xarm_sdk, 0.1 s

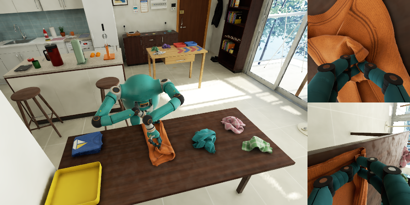R 342 93 23, 1 76 -65, -4 65 76, 0, tips 0 -7 146, 12 4 147, -12 4 147. L 610 32 34, 20 22 -96, -45 -85 -29, 0, tips 0 7 147, 12 -4 147, -12 -4 148. Base. Camera 1355 -108 959, -81 14 -58, 20 98 -5
right.set_servo_cartesian([341.5, 93.3, 23.3, 130.6, 2.0, -179.1])
right.set_gripper_position(0)
right.move_thumb(0.0, -7.0, 145.7)
right.move_index(11.5, 4.3, 146.5)
right.move_middle(-11.5, 4.3, 146.9)
left.set_servo_cartesian([610.1, 32.3, 34.1, -163.4, -4.2, -29.3])
left.set_gripper_position(0)
left.move_thumb(0.0, 7.0, 146.6)
left.move_index(11.5, -4.1, 147.2)
left.move_middle(-11.5, -3.5, 147.9)
base.move(0.0, 0.0, 0.0)

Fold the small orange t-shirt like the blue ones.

right.set_servo_cartesian([341.8, 92.4, 25.3, 130.6, 2.0, -179.1])
right.move_thumb(0.0, -6.0, 143.7)
right.move_index(11.5, 6.3, 145.5)
right.move_middle(-11.5, 6.3, 145.9)
left.set_servo_cartesian([610.4, 31.3, 35.1, -163.4, -4.2, -29.3])
left.move_thumb(0.0, 6.0, 143.6)
left.move_index(11.5, -6.1, 145.2)
left.move_middle(-11.5, -4.5, 145.9)
base.move(0.0, 0.2, 0.0)
